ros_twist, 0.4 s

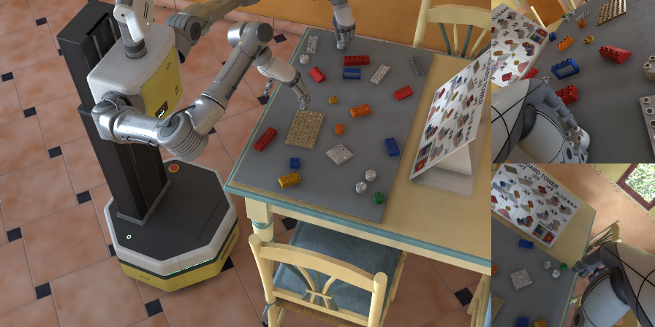R 562 -2 325, 0 0 -100, 100 0 0, 104, tips 9 -10 133, 25 112 135, 7 113 135, -11 113 131. L 533 604 32, 0 0 -100, -68 74 0, 19, tips 14 -26 134, 16 -74 136, 7 -47 80, -11 -44 71. Base. Camera 1070 -1174 1608, -31 55 -78, 91 41 -7

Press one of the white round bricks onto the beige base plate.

right_twist: {linear: {x: 0.000, y: 0.000, z: 0.000}, angular: {x: 0.00, y: 0.00, z: 0.00}}
right_gripper: {position: 0.104}
right_thumb: {thumb_x: 0.000, thumb_y: 0.000, thumb_z: 0.000}
right_index: {index_x: 0.000, index_y: 0.000, index_z: 0.000}
right_middle: {middle_x: 0.000, middle_y: 0.000, middle_z: 0.000}
right_ring: {ring_x: 0.000, ring_y: 0.000, ring_z: 0.000}
left_twist: {linear: {x: 0.000, y: 0.000, z: 0.000}, angular: {x: 0.00, y: 0.00, z: 0.00}}
left_gripper: {position: 0.001}
left_thumb: {thumb_x: 0.001, thumb_y: -0.020, thumb_z: -0.005}
left_index: {index_x: 0.003, index_y: 0.020, index_z: -0.004}
left_middle: {middle_x: 0.000, middle_y: 0.000, middle_z: -0.005}
left_ring: {ring_x: 0.000, ring_y: 0.000, ring_z: 0.000}
cmd_vel: {linear: {x: 0.000, y: 0.000}, angular: {z: 0.000}}
